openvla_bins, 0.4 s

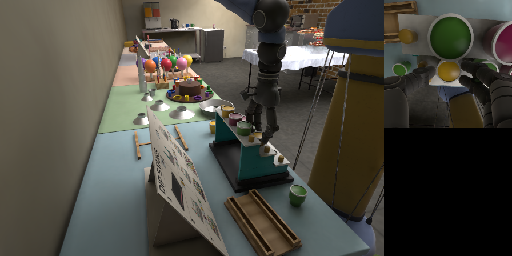R 230 16 736, 2 89 46, -22 -45 87, 44, tips 0 -34 177, 15 33 178, -15 32 178. Base. Camera 543, -3 -88 -47

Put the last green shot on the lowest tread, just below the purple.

139 110 98 127 127 127 93 128 123 128 128 132 128 128 133 128 128 128 128
